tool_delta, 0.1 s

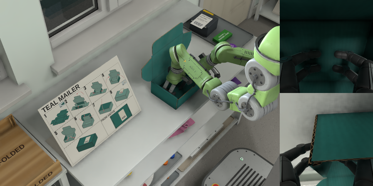R 271 1338 1284, -41 85 33, -68 -4 -73, 49, tips 19 -31 134, 18 34 141, -18 30 138, -18 -30 138. L 167 1374 1188, -1 100 0, -70 0 -71, 26, tips 18 23 127, 18 -19 127, -18 -19 127, -18 22 128. Base. Camera 1370, 0 76 65, 100 0 0

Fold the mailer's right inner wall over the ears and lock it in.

R500496502501497499499t500500500i500498499m500500500r500500500 L503499514501501500506t500501503i500496503m500496503r500501503 B500500500
